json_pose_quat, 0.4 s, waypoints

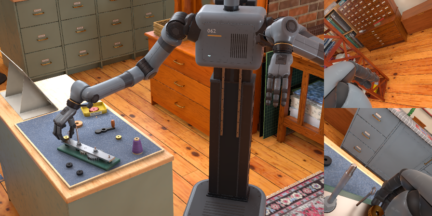R 411 -667 70, 0 1 -100, 77 -64 -1, 19, tips 16 31 123, 25 67 125, 6 66 124, -13 41 58. L 560 216 436, 0 1 -100, -100 1 0, 96, tips 17 13 122, 29 -106 123, 6 -107 125, -18 -107 121. Base. Camera 1977 252 1094, -85 -26 -45, -27 96 -3
{"right": {"position": [0.411, -0.667, 0.070], "rotation": [0.007, -0.906, -0.424, -0.002], "gripper": 0.019, "thumb": [0.016, 0.031, 0.123], "index": [0.025, 0.067, 0.125], "middle": [0.006, 0.066, 0.124], "ring": [-0.013, 0.041, 0.058]}, "left": {"position": [0.560, 0.216, 0.436], "rotation": [0.003, -0.704, 0.710, 0.004], "gripper": 0.096, "thumb": [0.017, 0.013, 0.122], "index": [0.029, -0.106, 0.123], "middle": [0.006, -0.107, 0.125], "ring": [-0.018, -0.107, 0.121]}, "base": [0.000, 0.000, 0.000]}

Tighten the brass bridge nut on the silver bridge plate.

{"right": {"position": [0.413, -0.669, 0.072], "rotation": [0.001, -1.000, -0.021, 0.000], "gripper": 0.004, "thumb": [0.018, 0.043, 0.119], "index": [0.024, 0.059, 0.123], "middle": [0.006, 0.060, 0.122], "ring": [-0.013, 0.042, 0.057]}, "left": {"position": [0.561, 0.216, 0.436]}}
